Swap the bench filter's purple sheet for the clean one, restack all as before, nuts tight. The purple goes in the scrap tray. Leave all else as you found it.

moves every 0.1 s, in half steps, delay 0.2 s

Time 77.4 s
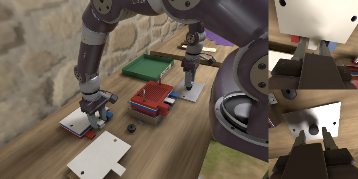C534 R563615428500600500555500584050e566488425 L458620370500600500554500584041e492508345

L500422498
L500402500
L504390500
L522394502
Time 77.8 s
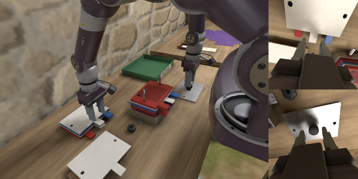C534 R563615428500600500555500584050e566488425 L458608370499600500554500584041e494500343

L549406503
L579434507
L601466509
L613490509
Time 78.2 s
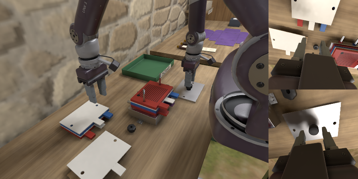C534 R563615428500600500555500584050e566488425 L465587370499600501554500584041e502483340

L615498509
L615498509
L617498509
L617500509
